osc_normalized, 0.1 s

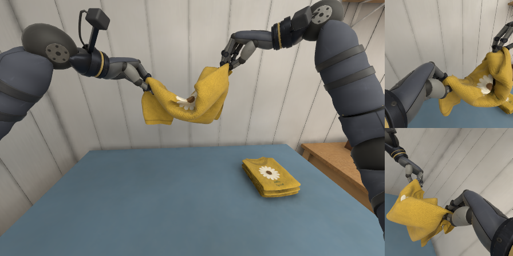R 606 -149 519, 36 46 -81, 51 63 58, 0, tips 16 39 125, 23 54 127, 3 52 127, -13 47 122, -28 49 109. L 593 70 461, 20 -63 -75, -92 14 -37, 0, tips 12 -43 123, 22 -48 125, 4 -52 128, -12 -47 122, -28 -88 110. Base. Head -5 25. Camera 142 -8 539, 90 -8 -42, -9 -100 0

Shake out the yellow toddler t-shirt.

[-0.002, -0.002, -0.035, -0.010, 0.005, -0.013, 1.00, 0.000, 0.000, 0.000, 0.000, 0.000, 0.000, 0.000, 0.000, 0.000, 0.000, 0.000, 0.000, 0.000, 0.000, 0.000, -0.001, 0.010, 0.058, 0.059, -0.038, 0.029, 1.00, 0.000, 0.000, 0.000, 0.000, 0.000, 0.000, 0.000, 0.000, 0.000, 0.000, 0.000, 0.000, 0.000, 0.000, 0.000, 0.000, 0.000, 0.000, 0.000, 0.000]
